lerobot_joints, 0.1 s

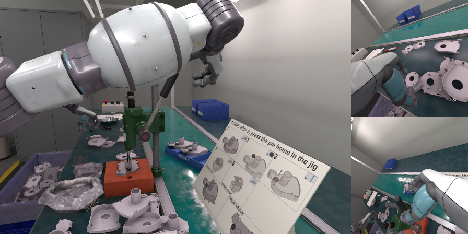R joints 135 30 -67 34 125 -91 27, 945 -226 1200, -44 79 -42, 88 31 -35, 84, tips 21 6 153, 30 110 154, 6 110 154. L joints 146 100 -116 127 50 -70 77, 580 554 812, 6 -8 -99, -77 -64 1, 28, tips 24 -24 133, 25 -92 135, 8 -54 93. Torso joints 283. Base. Camera 724 -904 1231, 26 94 -23, 96 -27 1
{"right_j1.pos": 134.8, "right_j2.pos": 30.4, "right_j3.pos": -67.5, "right_j4.pos": 34.1, "right_j5.pos": 125.5, "right_j6.pos": -90.6, "right_j7.pos": 27.1, "right_grip.pos": 70, "right_thumb_x.pos": 21.2, "right_thumb_y.pos": 5.8, "right_thumb_z.pos": 153.2, "right_index_x.pos": 29.8, "right_index_y.pos": 109.9, "right_index_z.pos": 154.4, "right_middle_x.pos": 5.8, "right_middle_y.pos": 110.1, "right_middle_z.pos": 154.2, "left_j1.pos": 146.0, "left_j2.pos": 99.9, "left_j3.pos": -115.9, "left_j4.pos": 126.6, "left_j5.pos": 50.0, "left_j6.pos": -69.7, "left_j7.pos": 76.5, "left_grip.pos": 24, "left_thumb_x.pos": 23.8, "left_thumb_y.pos": -24.2, "left_thumb_z.pos": 133.2, "left_index_x.pos": 24.6, "left_index_y.pos": -92.2, "left_index_z.pos": 135.2, "left_middle_x.pos": 8.1, "left_middle_y.pos": -54.0, "left_middle_z.pos": 93.3, "t1.pos": 283.5, "forward.pos": 0.0, "left.pos": 0.0, "turn_left.pos": 0.0}

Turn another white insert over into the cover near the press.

{"right_j1.pos": 134.8, "right_j2.pos": 30.2, "right_j3.pos": -67.5, "right_j4.pos": 33.5, "right_j5.pos": 125.5, "right_j6.pos": -90.8, "right_j7.pos": 26.8, "right_grip.pos": 71, "right_thumb_x.pos": 21.2, "right_thumb_y.pos": 5.5, "right_thumb_z.pos": 153.2, "right_index_x.pos": 29.7, "right_index_y.pos": 110.1, "right_index_z.pos": 154.4, "right_middle_x.pos": 5.8, "right_middle_y.pos": 110.0, "right_middle_z.pos": 154.4, "left_j1.pos": 145.0, "left_j2.pos": 100.5, "left_j3.pos": -115.3, "left_j4.pos": 126.5, "left_j5.pos": 49.7, "left_j6.pos": -68.1, "left_j7.pos": 75.7, "left_grip.pos": 24, "left_thumb_x.pos": 24.1, "left_thumb_y.pos": -24.1, "left_thumb_z.pos": 133.2, "left_index_x.pos": 24.2, "left_index_y.pos": -93.0, "left_index_z.pos": 136.1, "left_middle_x.pos": 8.1, "left_middle_y.pos": -54.0, "left_middle_z.pos": 93.2, "t1.pos": 283.6, "forward.pos": -0.1, "left.pos": 0.0, "turn_left.pos": 0.0}
